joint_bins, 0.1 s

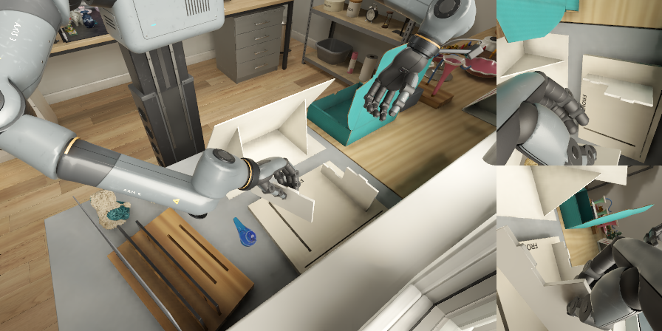R joints 45 53 -77 88 -45 25 55, 527 -23 162, 47 30 -83, -32 93 16, 0, tips 17 40 123, 24 56 125, 6 56 124, -13 55 121. L joints 51 66 -54 69 -70 87 -41, 590 249 299, 28 -77 -57, 63 -29 72, 24, tips 17 -26 123, 25 -67 125, 6 -67 125, -14 -67 121. Torso joints 794. Base. Camera 755 -336 665, -51 45 -73, 66 75 0

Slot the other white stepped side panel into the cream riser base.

137 127 116 129 124 113 148 0 128 128 128 128 128 128 128 128 128 128 128 128 128 128 128 128 128 128 128 65 128 128 128 128 128 128 128 128 128 128 128 128 128 128 128 128
